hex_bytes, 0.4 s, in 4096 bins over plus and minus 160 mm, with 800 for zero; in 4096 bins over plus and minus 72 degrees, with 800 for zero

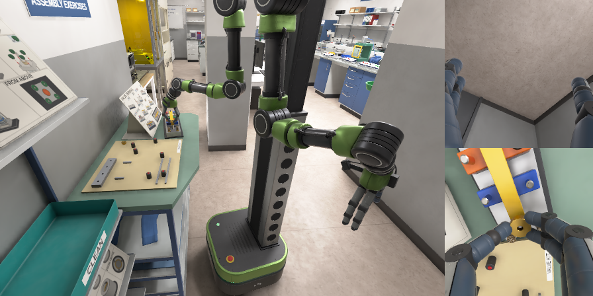R -310 549 1277, 1 100 0, 100 -1 1, 14, tips 0 -16 144, 12 15 146, -12 15 146. L 399 440 428, 6 100 -4, 81 -2 59, 126, tips 0 75 145, 12 -74 147, -12 -74 147. Base. Camera 649, 1 51 86, 100 -2 0

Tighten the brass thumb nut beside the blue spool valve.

7FA7F78007FE801838FF68007DE81B800818814800813807800800800800800800000800800800800800800800800800800800800
